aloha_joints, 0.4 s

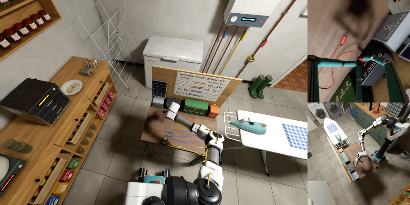R joints 57 31 -81 88 37 -70 70, 713 -149 886, 44 -6 -90, 89 -11 44, 25, tips 0 -13 167, 19 11 200, -19 11 199. Torso joints 487. Base. Camera 49 -2 2000, 56 3 -83, 6 -100 0
[0.999, 0.546, -1.409, 1.529, 0.649, -1.226, 1.219, 0.15, 0.000, -0.013, 0.167, 0.019, 0.011, 0.200, -0.019, 0.011, 0.199, 0.487, 0.000, 0.000, 0.000]

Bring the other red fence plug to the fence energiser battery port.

[1.046, 0.656, -1.445, 1.633, 0.792, -1.089, 0.870, 0.15, 0.000, -0.013, 0.167, 0.019, 0.011, 0.200, -0.020, 0.011, 0.199, 0.488, 0.000, 0.000, 0.000]
